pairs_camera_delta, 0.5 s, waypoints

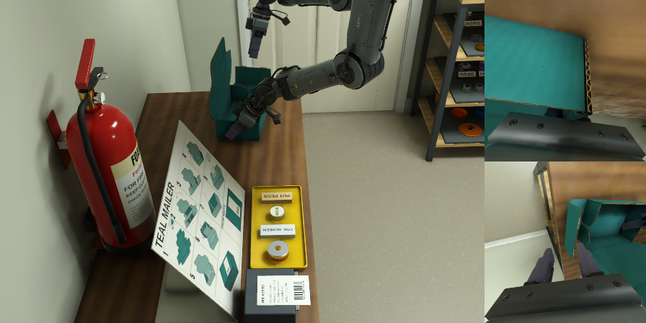R 38 -383 1799, -21 90 38, 6 40 -91, 46. L -35 -93 1640, -54 55 63, -19 65 -73, 13. Base. Camera 1025, -7 -75 -65

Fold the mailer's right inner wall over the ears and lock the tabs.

R: position x=+4 y=+59 z=+62 rotation rx=-4.0 ry=+12.7 rz=+7.8 | L: position x=+0 y=+1 z=+1 rotation rx=+0.1 ry=-0.2 rz=+0.1 grip=-4 | base forward=+0 left=+0 turn_left=+0.0
